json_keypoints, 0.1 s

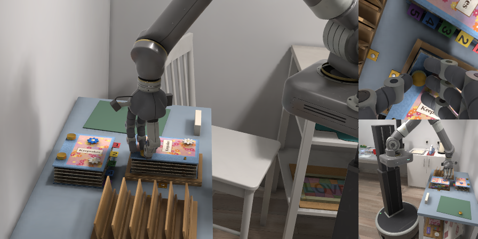R 422 380 94, 0 0 -100, 85 -52 0, 19, tips 0 -21 176, 30 17 177, 0 21 178, -30 16 177. Base. Camera -428 1441 866, 51 -73 -45, -79 -60 7
{"arm": {"points": [422.0, 379.8, 213.8, 405.2, 389.7, 93.8, 438.4, 369.5, 93.8], "thumb": [0.0, -20.7, 175.7], "index": [30.3, 16.8, 177.1], "middle": [0.0, 21.5, 178.5], "ring": [-30.3, 16.0, 176.8]}, "base": [0.0, 0.0, 0.000]}

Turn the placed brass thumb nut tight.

{"arm": {"points": [423.1, 380.6, 212.6, 416.6, 390.8, 92.6, 428.7, 370.3, 92.6], "thumb": [0.0, -15.7, 174.3], "index": [30.3, 16.2, 177.1], "middle": [0.0, 16.3, 176.4], "ring": [-30.3, 15.9, 176.9]}, "base": [0.2, 0.0, 0.000]}
